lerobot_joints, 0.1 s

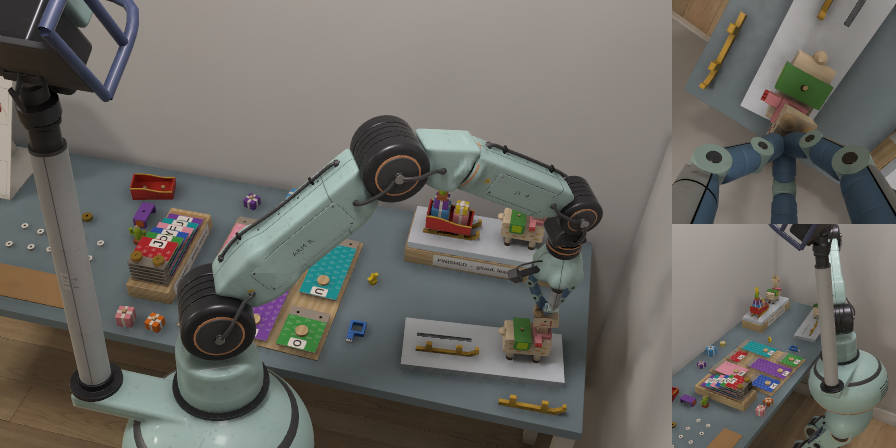R joints 64 40 77 8 60 -73, 254 -535 183, -1 0 -100, 100 10 -1, 0, tips 0 -8 146, 7 3 147, -6 4 147. Torso joints 272. Base. Camera -800 -402 1354, 69 18 -70, 25 -97 -1
{"j1.pos": 63.6, "j2.pos": 40.4, "j3.pos": 76.7, "j4.pos": 8.1, "j5.pos": 59.6, "j6.pos": -73.2, "grip.pos": 0, "thumb_x.pos": 0.0, "thumb_y.pos": -7.8, "thumb_z.pos": 146.4, "index_x.pos": 6.7, "index_y.pos": 3.2, "index_z.pos": 146.6, "middle_x.pos": -6.3, "middle_y.pos": 3.8, "middle_z.pos": 146.6, "t1.pos": 271.6, "forward.pos": 0.0, "left.pos": 0.0, "turn_left.pos": 0.0}

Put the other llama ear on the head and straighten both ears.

{"j1.pos": 63.8, "j2.pos": 39.7, "j3.pos": 76.0, "j4.pos": 8.3, "j5.pos": 61.0, "j6.pos": -73.3, "grip.pos": 0, "thumb_x.pos": 0.0, "thumb_y.pos": -4.3, "thumb_z.pos": 145.1, "index_x.pos": 1.6, "index_y.pos": 0.4, "index_z.pos": 144.1, "middle_x.pos": -1.6, "middle_y.pos": 0.8, "middle_z.pos": 143.7, "t1.pos": 271.7, "forward.pos": 0.0, "left.pos": 0.1, "turn_left.pos": 0.0}
